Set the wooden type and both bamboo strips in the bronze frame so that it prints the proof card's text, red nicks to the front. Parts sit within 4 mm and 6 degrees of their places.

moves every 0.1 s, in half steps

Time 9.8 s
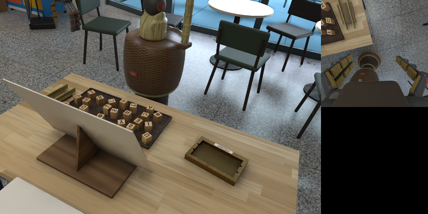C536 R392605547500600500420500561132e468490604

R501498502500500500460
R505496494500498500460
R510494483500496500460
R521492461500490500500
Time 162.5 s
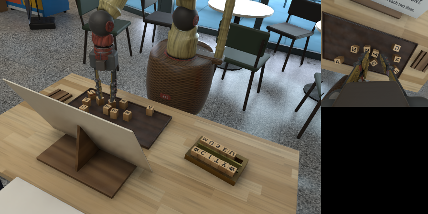C536 R452638461501600499401501511037e499503528

R403512546502524503500
R423514536502520503500
R442516528499516503500
R465514520499510503500
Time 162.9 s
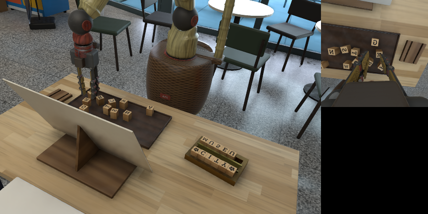C536 R432642470501600500404501529037e490507530

R482512510
R492504503
R498500501501500502500
hold
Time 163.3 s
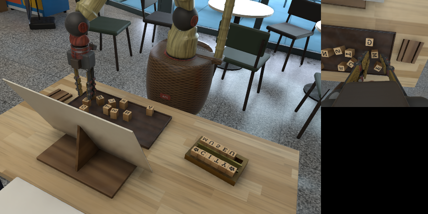C536 R429644472500600500405500531037e488508529

hold
hold
R503496501
R506496501
hold
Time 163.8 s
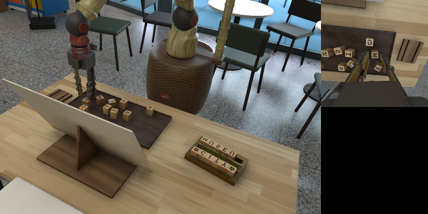C536 R429644471500600500405500531037e488508529

hold
hold
R502498499
hold
hold
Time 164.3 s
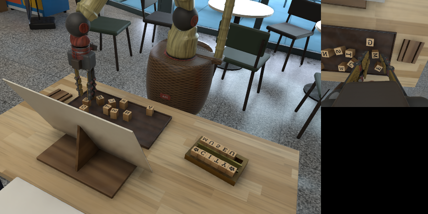C536 R429644471500600500405500531037e488508529

hold
R501506504
R499518506
R498528504
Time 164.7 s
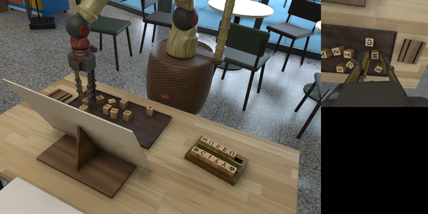C536 R429646472500600500405500531037e487509528

R498528501500500500463
R501520502
R502510503
hold
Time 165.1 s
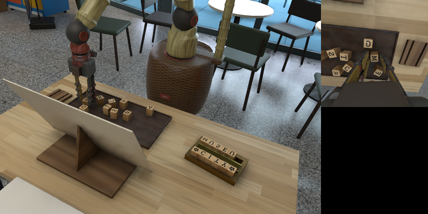C536 R429651472500600500405500531037e485511527

R504498502
hold
hold
hold
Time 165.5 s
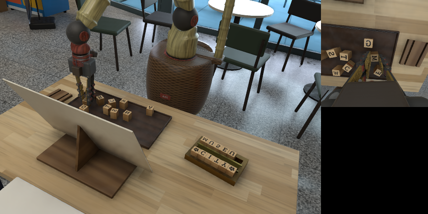C536 R429651472500600500405500531025e485511527

hold
R501484502
R501466502
R501444502
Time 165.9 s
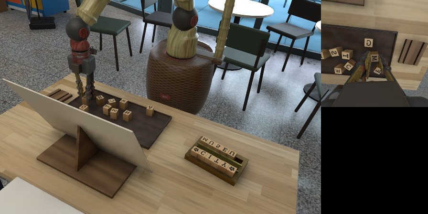C536 R429647472500600500405500531025e486510528

R507436500
R526444489500494500500
R552464476500488500500
R582476460500480500500
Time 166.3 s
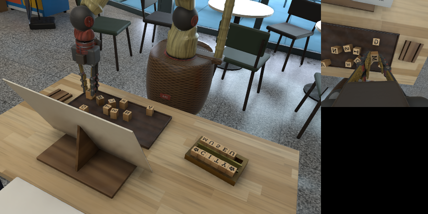C536 R436637468500600500403500525025e493505530

R606478449500474500500
R619480444500470500500
R627484444499468498500
R625488442501468497500
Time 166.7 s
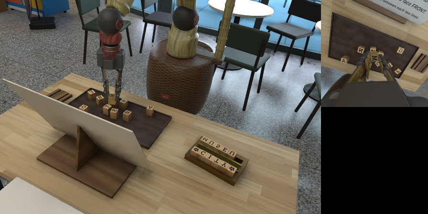C536 R459634457499600500400499505025e505501528

R624488441501470497500
R624490441498470497500
R624492441498468497500
R624494441499468498500
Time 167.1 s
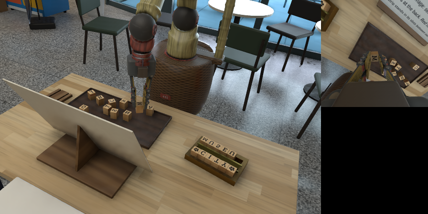C536 R489633442499600500402499479025e516500524

R624496441499468498500
R624498441499468496500
R624498441499468496500
R623498442499468498500
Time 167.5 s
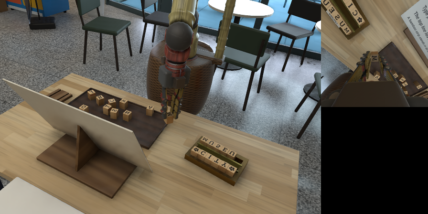C536 R513633431499600501409500460025e526503516

R624500441499470498500
R624502441498470497500
R624504441498468497500
R623504442498468497500
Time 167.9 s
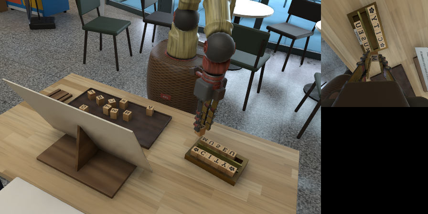C536 R544634416499600501422500437025e537508507

R620508441499470498500
R611510445499472498500
R599512453498474497500
R579512462498480497500
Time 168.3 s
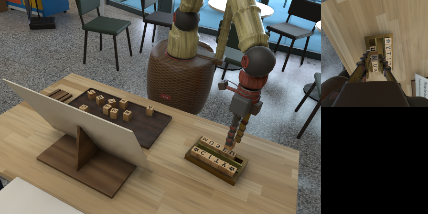C536 R567637405500600501436500423025e548517498

R558512472497484499500
R537512484499490498500
R520508491499496498500
R508504497499498498500
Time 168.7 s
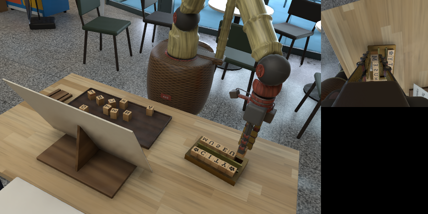C536 R574640401500600501441500419025e553522493

hold
hold
hold
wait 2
R497496502
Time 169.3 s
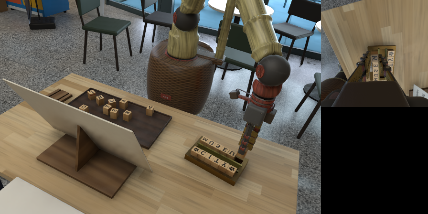C536 R575640401500600500442500419025e553522493

R495494503
hold
R498496504
hold
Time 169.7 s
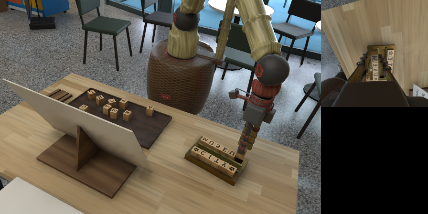C536 R574640401500600500442500419025e553522493

hold
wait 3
R499500503497500499500
R499506503
R499512503
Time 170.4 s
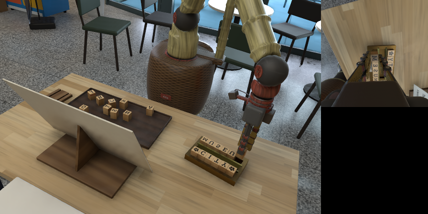C536 R574641401500600499442500419025e553522493

R500516500
R498516501
R498512504
R496508505
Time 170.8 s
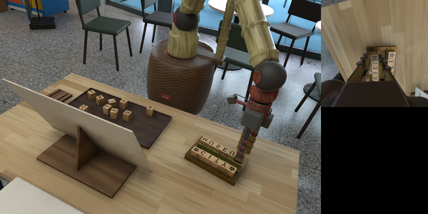C536 R574645401500600499442500419025e553524492

R498506504
R499506503
R499508503
R499510503
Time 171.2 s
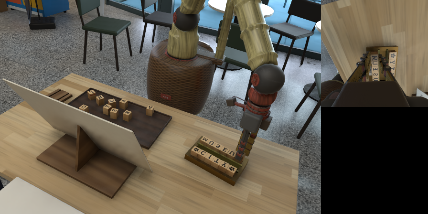C536 R574648401500600499442500419025e553525491

R499510503
R499510503
R499508503
hold
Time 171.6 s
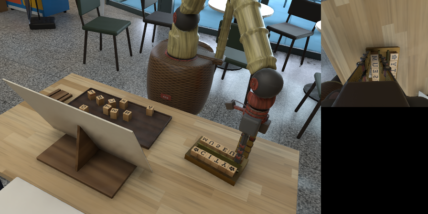C536 R574650401500600500442500419025e553526490

hold
hold
hold
R499496503500500500510
R499496503500500500509
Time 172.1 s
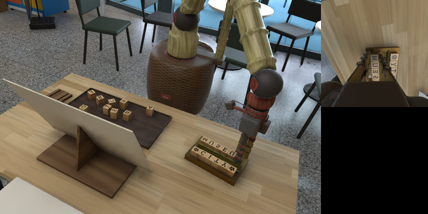C536 R574651401500600499442500419025e553526490

hold
hold
hold
hold
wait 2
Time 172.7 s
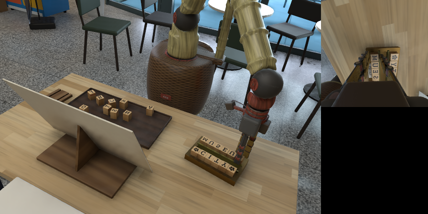C536 R574651401500600500442500419034e553526490

R497484502
R495470503500500500503
R482462513500496500500
R465462527500490500500
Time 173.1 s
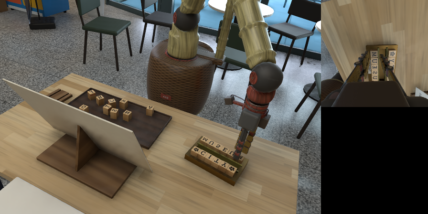C536 R571645402500600499443500418034e552523492

R436466542500484500500
R414468555500478500500
R395472566500474500500
R388476570500470500500
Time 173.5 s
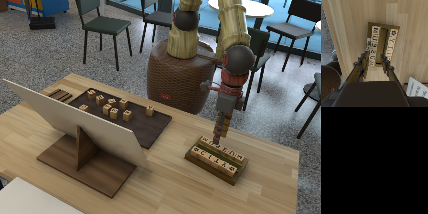C536 R552639414501600499459499409037e543513502

R385482573501470502500
R385486573501470502500
R385488573501470502500
R384490571502468503500
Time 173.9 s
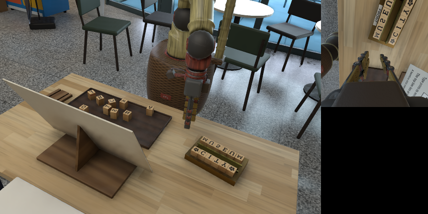C536 R530637428501600498478499403037e532504514

R382492572502468503500
R383494574503470501500
R383496574501470502500
R384498571501470502500
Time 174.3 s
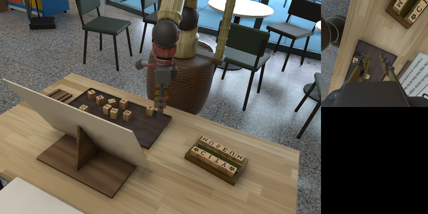C536 R502636445501600499504499400037e522500524

R384500571501470502500
R384502571501470502500
R385506573502470503500
R386510571502470503500
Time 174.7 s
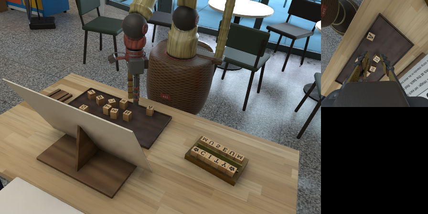C536 R477638460501600499526499403037e513499531

R396512565501472502500
R408512557501476502500
R426514544502482503500
R443516534502486503500
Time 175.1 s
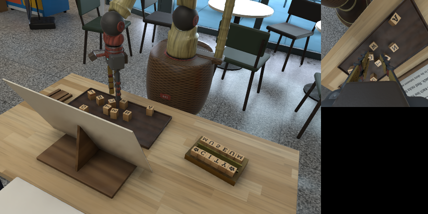C536 R461641470501600500540499408037e505500533

R464516522499490503500
R482514513499494503500
R495506506
R498500501
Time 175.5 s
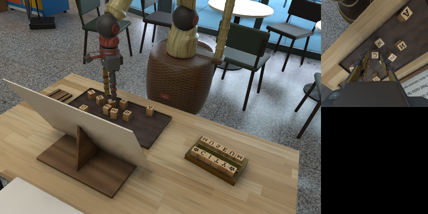C536 R455644473500600500545500411037e502501533

hold
hold
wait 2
R503498501
hold
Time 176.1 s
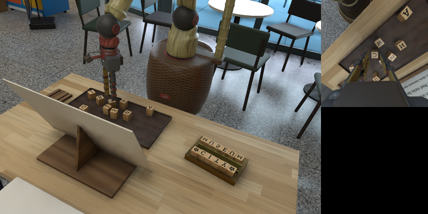C536 R455644473500600500545500411037e502501533

hold
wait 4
R501506502
R503514501
R503522501
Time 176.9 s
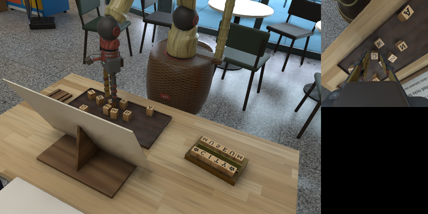C536 R456647473500600500545500411037e501502532

R501522502500500500463
R501516502
R501508502
hold
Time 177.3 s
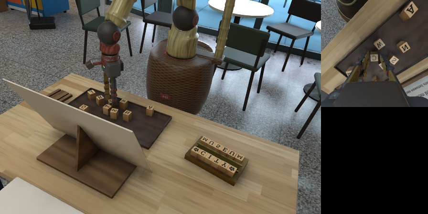C536 R456650473500600500545500411035e500504530

hold
hold
hold
hold
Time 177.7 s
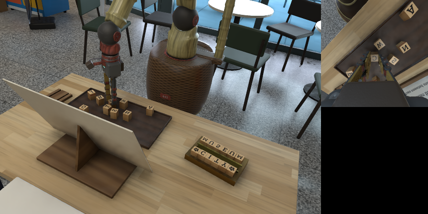C536 R456650473500600500545500411025e500504530

hold
R499484503
R499466503
R501446502
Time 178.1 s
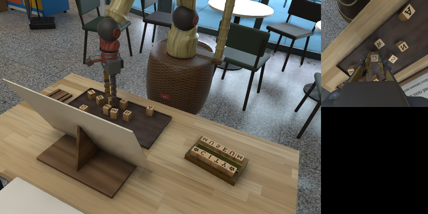C536 R456646473500600500545500411025e501503532

R504436499500504500500
R519446489500516500500
R537464477502532499500
R562476459502552499500
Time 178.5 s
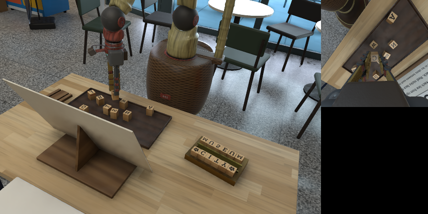C536 R461636469500600500528500404025e506498535

R581476444500570500500
R596480436500584500500
R603482431499590498500
R606488429497594499500
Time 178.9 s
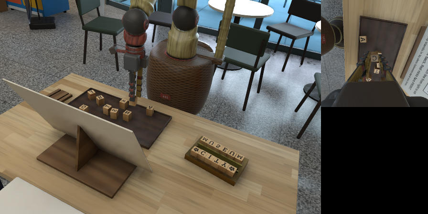C536 R482632454499600501466500406025e514497531

R605490427497594499500
R606494429498594497500
R605496427498596497500
R605500427499596498500
